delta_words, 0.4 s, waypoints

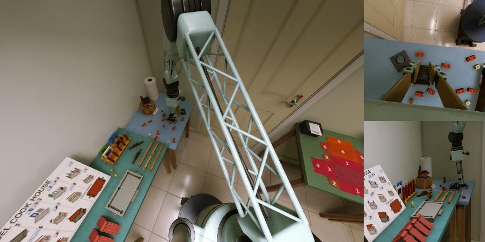R -38 872 664, 11 99 -5, -38 -1 -93, 32. Camera 943, 0 82 57, 100 0 0

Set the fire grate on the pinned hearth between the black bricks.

R right 2 down 12 ccw 2 tipright 1 close 8
